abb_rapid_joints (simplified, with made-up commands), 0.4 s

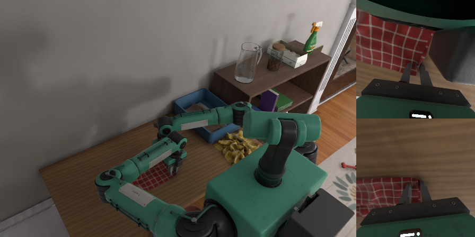R joints 74 20 -89 82 77 -80 -118, 628 -39 14, 0 8 -100, 1 -100 -8, 25. L joints 73 14 -93 95 72 -89 82, 519 -24 13, 0 6 -100, -1 -100 -6, 24. Torso joints 656. Base. Camera -178 554 1158, 57 -49 -66, -62 -78 4
T_ROB_R: MoveAbsJ [73.7,20.3,-88.6,82.2,77.1,-79.8,-118.1], v10, fine, tool0;
T_ROB_R: g_MoveTo 25.0;
T_ROB_L: MoveAbsJ [73.1,13.9,-92.5,95.0,72.2,-88.5,81.8], v10, fine, tool0;
T_ROB_L: g_MoveTo 23.6;
Set_torso [655.9];
Set_base [0.0,0.0,0.0];

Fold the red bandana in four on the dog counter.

T_ROB_R: MoveAbsJ [73.3,19.7,-88.5,81.7,76.9,-79.1,-118.0], v20, fine, tool0;
T_ROB_R: g_MoveTo 14.8;
T_ROB_L: MoveAbsJ [73.1,14.4,-92.8,95.0,72.2,-88.9,81.2], v20, fine, tool0;
T_ROB_L: g_MoveTo 14.4;
Set_base [0.0,0.2,0.0];
